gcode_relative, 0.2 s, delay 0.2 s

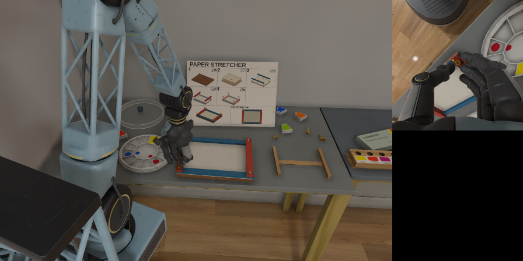R 470 -13 86, 0 0 -100, 46 89 1, 11, tips 0 -18 176, 30 16 178, 0 16 178, -30 16 178. Base. Camera -247 -398 864, 72 32 -62, 40 -92 0

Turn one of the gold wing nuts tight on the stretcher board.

G91 G1 X0.1 Y-0.1 Z-13.0 A0.0 B0.0 C-6.4 S10.1
